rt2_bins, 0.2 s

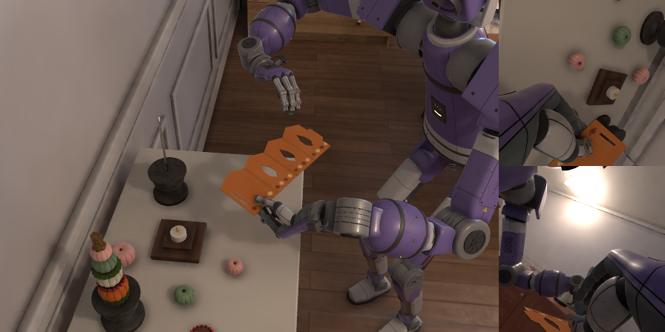R 378 -159 207, 7 78 -62, 0 62 78, 21, tips 15 31 123, 21 65 125, 4 67 125, -12 68 122. L 576 45 159, 37 -92 12, -25 3 97, 0, tips 15 -41 125, 21 -53 126, 4 -51 124, -13 -48 122. Base. Camera 926 707 994, -32 -64 -69, -89 45 -1

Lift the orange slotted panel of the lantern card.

0 127 125 136 151 116 133 188 128 128 128 128 128 128 128 128 128 128 128 128 140 115 143 130 120 100 255 128 128 128 128 128 128 128 128 128 128 128 128 128 128 128
